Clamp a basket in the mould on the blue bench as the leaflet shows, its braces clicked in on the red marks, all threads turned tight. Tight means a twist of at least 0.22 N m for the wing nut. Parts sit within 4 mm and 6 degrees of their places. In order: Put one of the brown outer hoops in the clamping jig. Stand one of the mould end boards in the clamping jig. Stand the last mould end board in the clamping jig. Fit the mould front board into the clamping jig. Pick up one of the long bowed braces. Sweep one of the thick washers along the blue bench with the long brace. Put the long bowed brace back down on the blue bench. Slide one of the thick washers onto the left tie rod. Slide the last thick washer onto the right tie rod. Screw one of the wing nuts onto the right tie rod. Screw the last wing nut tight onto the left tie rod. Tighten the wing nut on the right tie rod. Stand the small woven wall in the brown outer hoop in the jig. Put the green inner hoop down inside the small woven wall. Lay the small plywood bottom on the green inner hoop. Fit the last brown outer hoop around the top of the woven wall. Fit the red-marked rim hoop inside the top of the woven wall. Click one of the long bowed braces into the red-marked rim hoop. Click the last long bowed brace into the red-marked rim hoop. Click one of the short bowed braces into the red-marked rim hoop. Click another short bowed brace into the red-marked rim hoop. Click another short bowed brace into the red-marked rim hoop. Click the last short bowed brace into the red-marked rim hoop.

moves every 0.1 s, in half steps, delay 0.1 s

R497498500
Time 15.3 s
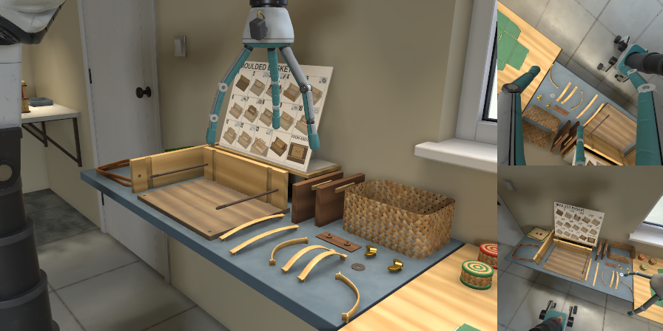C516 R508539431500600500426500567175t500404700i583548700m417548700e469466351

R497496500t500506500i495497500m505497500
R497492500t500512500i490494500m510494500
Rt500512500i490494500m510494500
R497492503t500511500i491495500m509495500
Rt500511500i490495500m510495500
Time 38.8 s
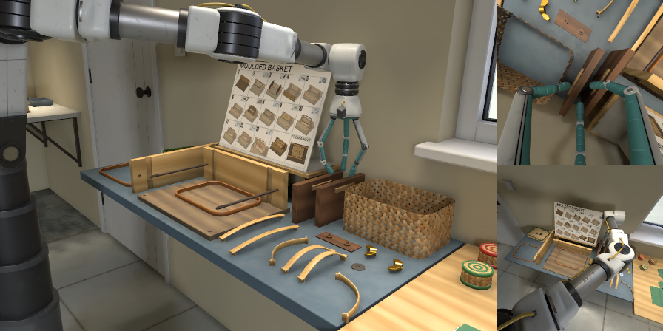C516 R562585532500600500434500575046t500470699i526514699m475515699e491498472

R493518498
R493542498500498500500
R493556498
R494558500
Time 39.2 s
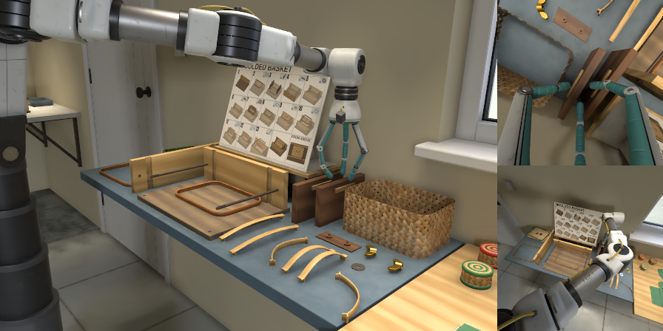C516 R562590531500600500434500575046t500470699i526514699m475515699e491499472

R494538500
hold
R496502498
hold
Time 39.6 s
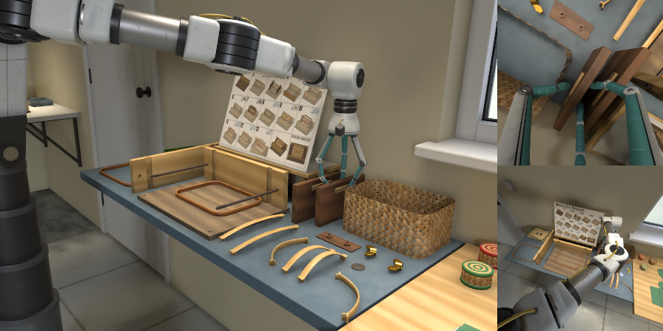C516 R562597531500600500433500575046t500470699i526514699m475515699e490503474

hold
hold
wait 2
R493494498
hold
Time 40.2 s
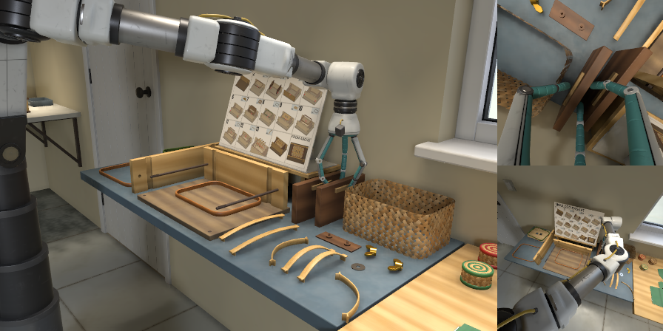C516 R562597531500600500433500575046t500470699i526514699m475515699e490503474

hold
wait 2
Rt500504500i496498500m504498500
hold
Rt500504500m504498500
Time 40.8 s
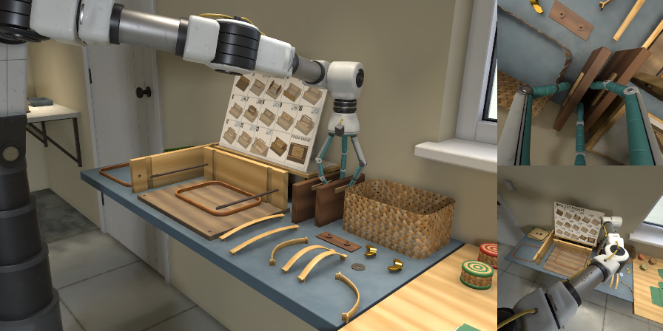C516 R562596531500600500433500575044t500471699i525514699m475514699e490503474

Rt500504500i496498500m504498500
Rt500504500m504498500
Rt500504500i496498500m504498500
Rt500499500i496498500m503497500
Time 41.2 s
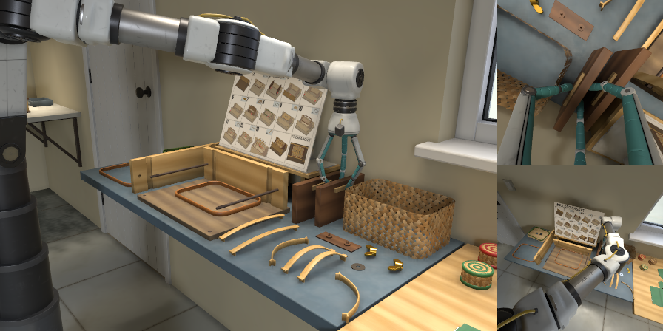C516 R562596531500600500433500575033t500476699i520512699m481512699e490503474

Rm499499500
Ri496497500
Ri496497500
hold
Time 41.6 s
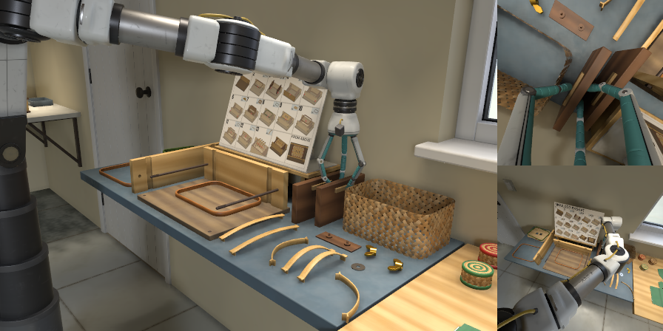C516 R562596531500600500433500575031t500475700i516510699m482511699e490503474

Ri496497500
Ri496497500
Rt500506498i494495497m507496498
Rt500519494i480487490m522488491
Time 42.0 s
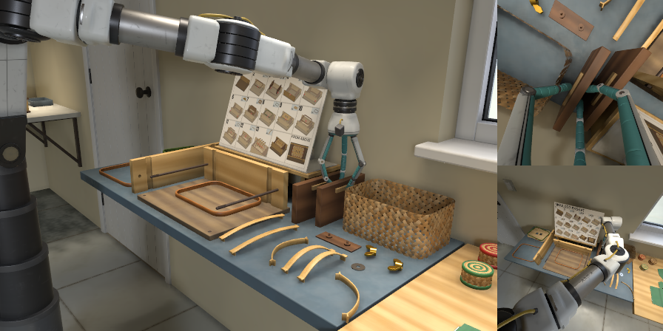C516 R561596531500600500433500575029t500474700i513509700m481510699e490503474

Rt500531489i467479482m535480484
Rt500534487i468476481m531479484
Rt500536486i475476484m522479488
Ri476475484m520478488
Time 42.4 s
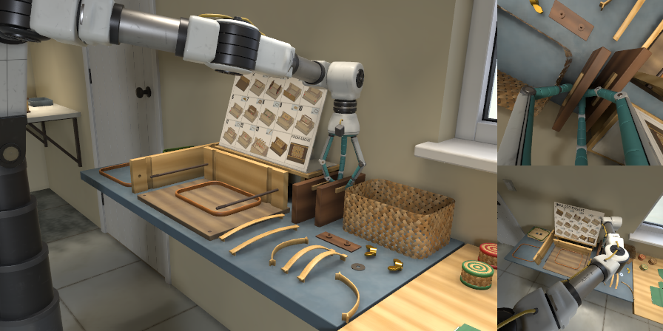C516 R562597531500600500433500575014t500477698i503508696m495508695e490503474

Rt500533488i477473485
Ri478473485m520477488
hold
R495492497t500534487i480472484m519477487
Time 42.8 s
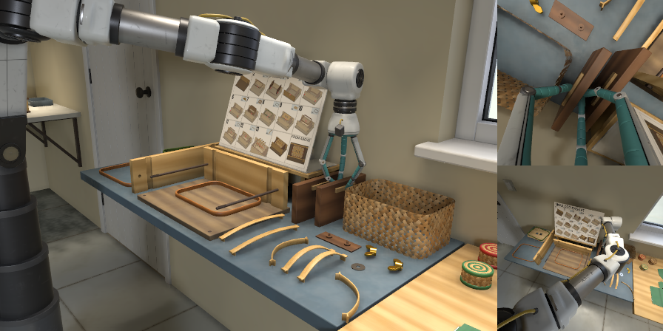C516 R561597531500600500433500575014t500476698i502507696m495507696e490503474

R491470492i480472485m518476488e503484489
R485442486e506468465
R468414470i482471485m517476488
R448402450
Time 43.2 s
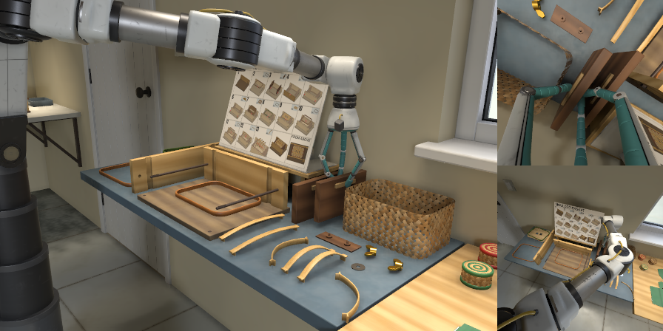C516 R561592530500600500433500575013t500476698i502506696m494506696e491501471

R430400437i484471486m516477489
R420402435
R411406443i485470486m514477489
R404410452
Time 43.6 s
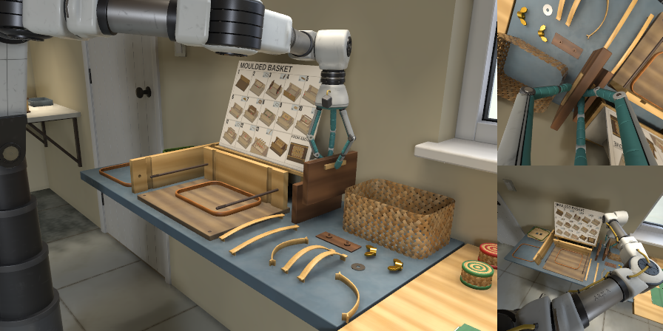C516 R552577521501600500433500575013t500475698i502506696m494506696e492493450

R394416463t500536486i486470486m513477490
R385424474
R379434490i488469487m512477491e483476442
R372446507
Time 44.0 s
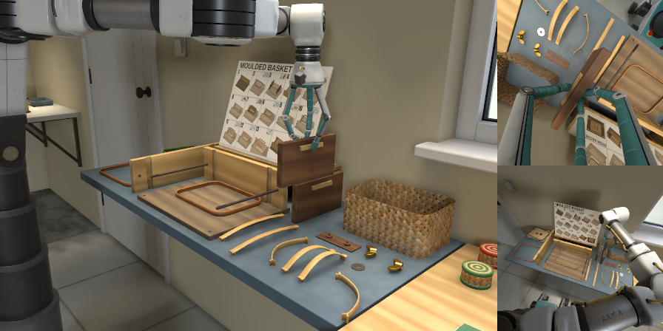C516 R535563514501600500433500575013t500475698i502505696m494505696e488489433

R371458524m510476491
R370470538
R374482551i488471488m509475491
R376492560
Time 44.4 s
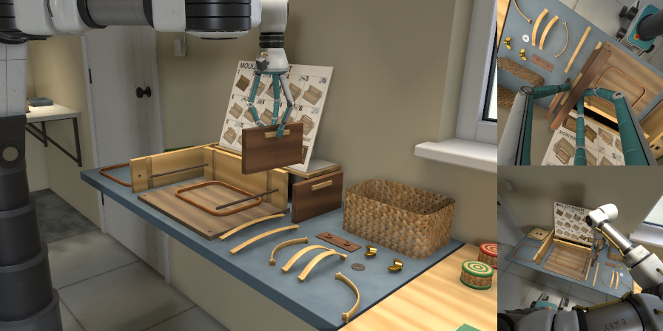C516 R511556517501600500433500575013t500474698i502505696m494504696e487486428

R379502568
R384510574e518502562
R388516579
R393522582
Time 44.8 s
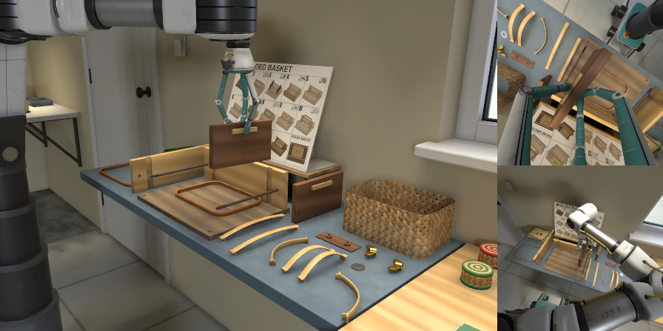C516 R491557529501600500433501575013t500474698i502504696m493504696e489487436

R398528584
R400534587t500538486i490472489
R406540587
R410546588e501526601
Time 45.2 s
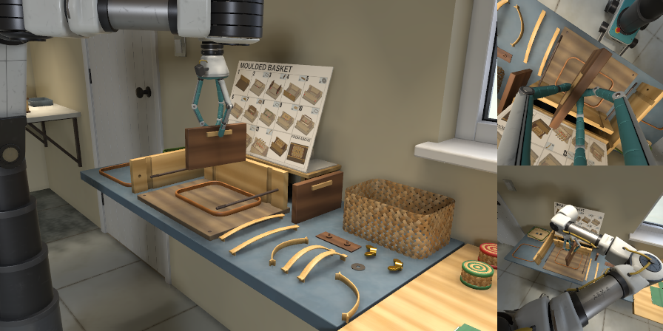C516 R474562544500600500433500575013t500474699i502504696m493504696e492489452

R414554590e496528603
R420558593
R425562594
R434564597
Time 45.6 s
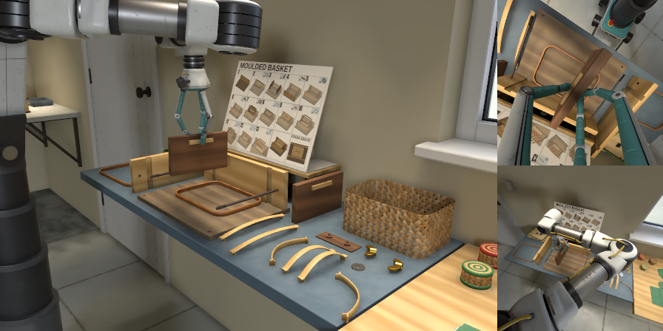C516 R462571557500600500433500575013t500474699i502504696m493504696e492494472

R439566597
R445564598
R461546570
R478522538
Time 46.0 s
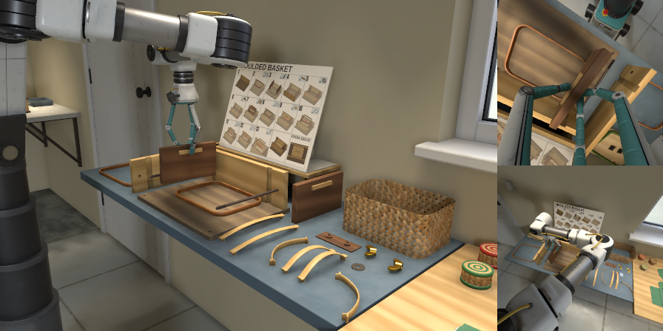C516 R450584576500600499433500575013t500474699i502505696m493504696e487501491

hold
hold
hold
R497496500t500539485
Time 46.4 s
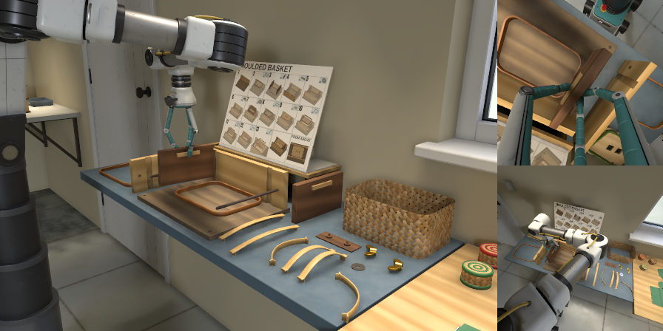C516 R449586579500600500433500575013t500474699i502504697m493504696e485504495

hold
hold
R497496500
R499498501
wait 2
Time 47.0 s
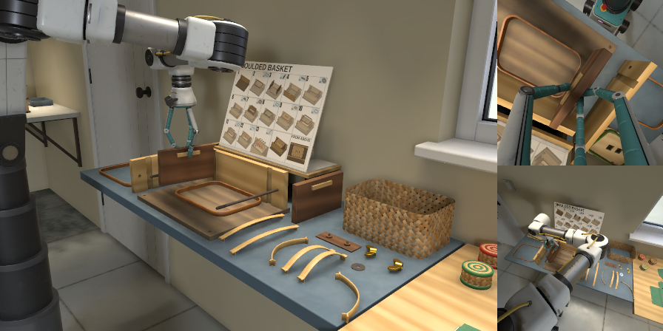C516 R449586579500600500433500575013t500474698i502505697m493504696e485504495

R497496500
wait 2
R496512501503494497500e502502496
R496528501506488495500e500510494
R497534500504488496500e500514492
R499526499e500512492
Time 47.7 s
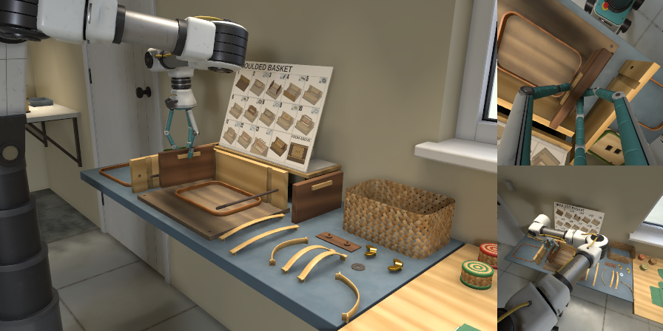C516 R449587579501600501432500574013t500474698i502505697m493504696e485504495

R501514499
R501508499
R503502500t500539484i491472489
R504498502
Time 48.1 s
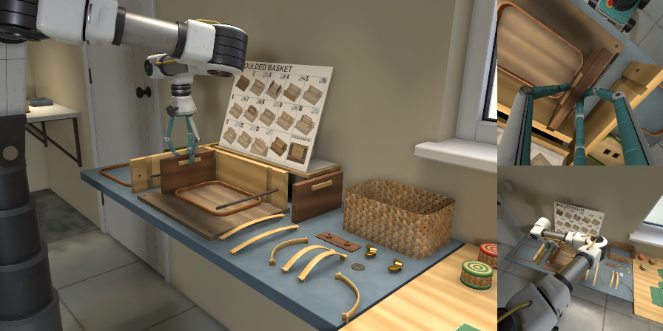C516 R449592579502600503429499571013t500474698i502505697m493504696e485506494

R505496506
R507496507
R508498509
R508498509
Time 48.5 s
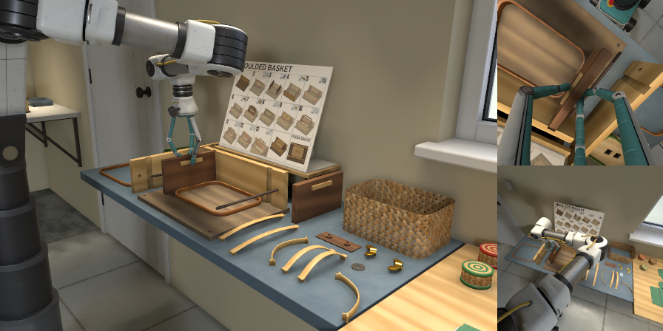C516 R451592580502600503429499570013t500474698i502505696m493504696e484506495

hold
hold
R499496501501500499500
hold
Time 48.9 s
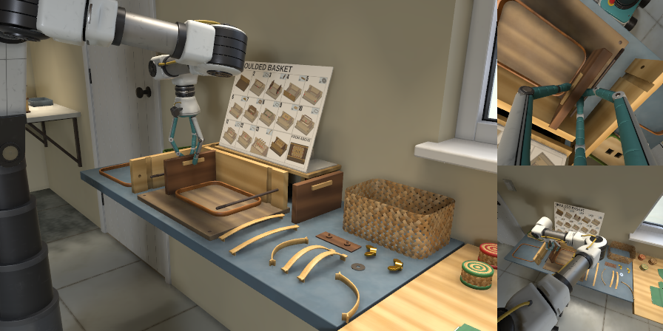C516 R452593581502600502429499571013t500474698i502505697m493504696e484506495

hold
hold
R499498501t500521494i493490496m506491497
Rt500501500i500500501m500500501
Rt500499500i501500500m499500500
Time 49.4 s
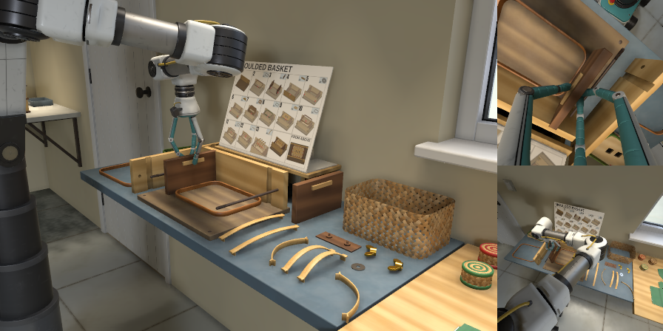C516 R452593581502600503429499571013t500474698i502505697m493504696e484506495

Rt500498500i501500500m498500500
Rt500498500i502500499m498500499
Rt500498500i502500500m498500500
Rt500492500i514505501m487506501
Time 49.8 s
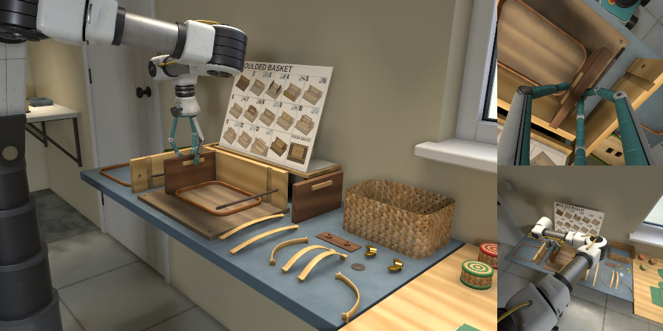C516 R452593581502600503429499571019t500471699i504507697m491506697e484506495

Ri519508502m486508502
Rt500496501i517507502m488507502
Rt500501501m494504502
Rt500503501
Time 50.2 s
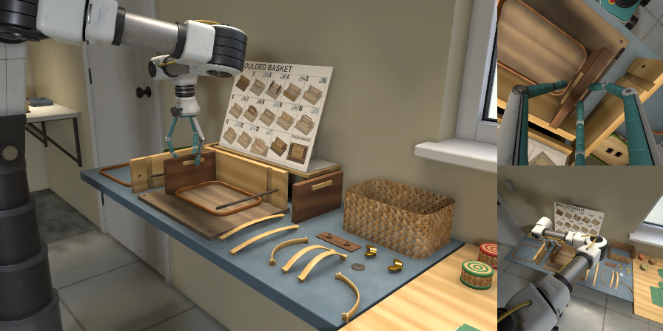C516 R452593581502600503429499571047t500464699i523514699m477513699e484506495

Rt500504500i502500500
Rt500504500m499500500
Rt500504500
hold
